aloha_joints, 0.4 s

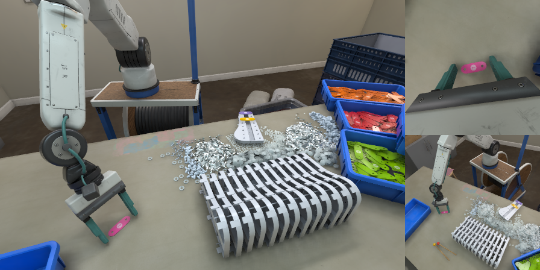R joints -3 44 97 -132 -30 -92, 927 93 15, 27 38 -88, 82 -57 0, 75. Camera 1178 322 481, -80 -4 -60, -3 100 -3
[-0.059, 0.771, 1.686, -2.310, -0.522, -1.609, 0.68]

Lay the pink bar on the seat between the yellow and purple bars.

[-0.059, 0.774, 1.684, -2.307, -0.523, -1.612, 0.32]
